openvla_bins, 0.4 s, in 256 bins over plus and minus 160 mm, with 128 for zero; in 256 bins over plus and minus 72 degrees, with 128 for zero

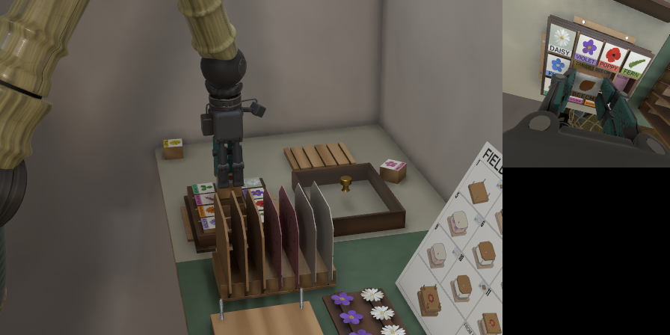R -46 11 1664, 3 90 44, 19 42 -89, 45. Base. Camera 832, -4 -90 -43

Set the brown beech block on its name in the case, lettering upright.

136 147 110 128 128 128 79 128 128 128
